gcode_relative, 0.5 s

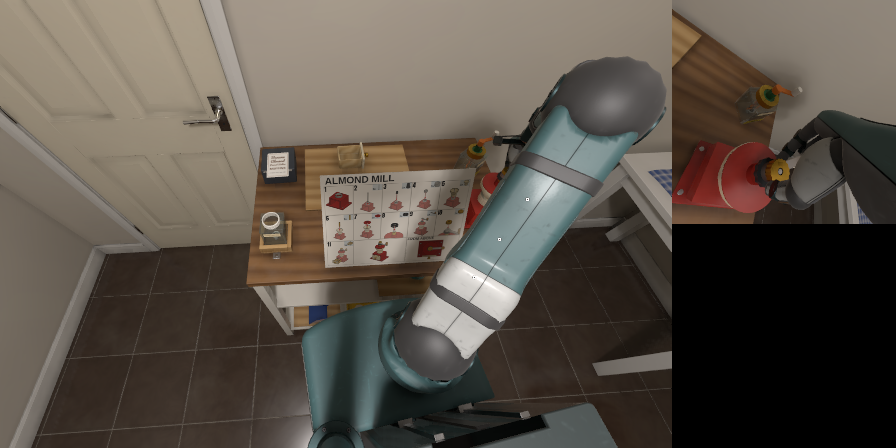R 466 -440 1072, -22 -3 -97, 82 -54 -17, 13, tips 12 27 124, 17 65 125, 6 44 65. Base. Head -12 58. Camera 7 159 1703, 51 -10 -85, -20 -98 0

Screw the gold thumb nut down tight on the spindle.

G91 G1 X-1.4 Y-1.4 Z0.6 A12.5 B-8.2 C-31.2 S0.0
M100 (thumb) 2.7 0.4 0.2
M100 (middle) 0.0 0.5 -1.0
